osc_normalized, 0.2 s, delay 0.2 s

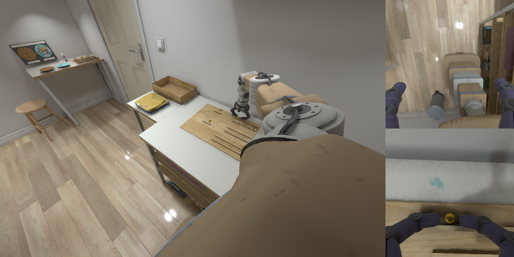R 260 -785 13, 1 -28 -96, -100 -3 0, 25, tips 0 -21 130, 0 20 131. L 384 142 410, 0 0 -100, 0 -100 0, 126, tips 0 75 146, 0 -74 147. Base. Head -50 45. Camera 72 -66 583, 45 -54 -71, -77 -64 0

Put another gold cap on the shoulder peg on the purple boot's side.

[-0.001, 0.000, -0.002, 0.000, 0.000, 0.000, 0.61, 0.000, 0.000, 0.000, 0.000, 0.000, 0.000, 0.002, 0.002, -0.001, 0.000, 0.000, 0.000, -1.00, 0.000, 0.000, 0.000, 0.000, 0.000, 0.000, 0.000, 0.000, 0.000, 0.000, 0.000]
